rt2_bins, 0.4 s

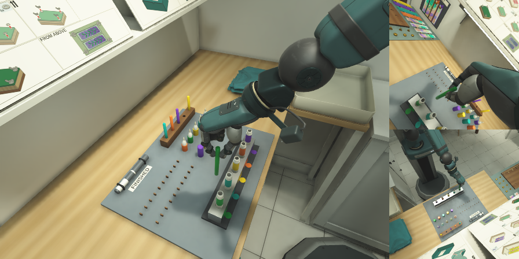R 558 159 1020, 4 1 -100, 96 28 4, 0, tips 15 35 124, 16 56 125, 7 45 63. Camera 434 451 1383, 38 -62 -68, -87 -49 -4

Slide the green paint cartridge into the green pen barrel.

0 120 136 118 127 127 133 255 128 128 128 128 128 128 128 128 128
